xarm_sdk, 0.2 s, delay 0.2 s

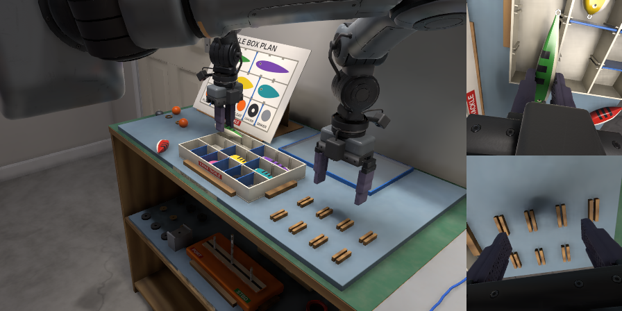R 447 -298 97, 0 0 -100, 1 -100 0, 93. L 481 135 85, -1 0 -100, -100 -1 1, 24. Base. Camera -153 -692 510, 56 70 -45, 78 -62 1
right.set_servo_cartesian([447.1, -297.6, 97.1, -179.9, 0.0, 0.5])
right.set_gripper_position(837)
left.set_servo_cartesian([480.9, 135.0, 84.6, 179.6, 0.1, -89.7])
left.set_gripper_position(217)
base.move(0.0, 0.0, 0.0)

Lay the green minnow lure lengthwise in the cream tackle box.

right.set_servo_cartesian([447.0, -297.5, 97.4, -179.9, 0.0, 0.5])
left.set_servo_cartesian([497.6, 103.0, 83.6, 179.8, -0.1, -89.7])
left.set_gripper_position(2)
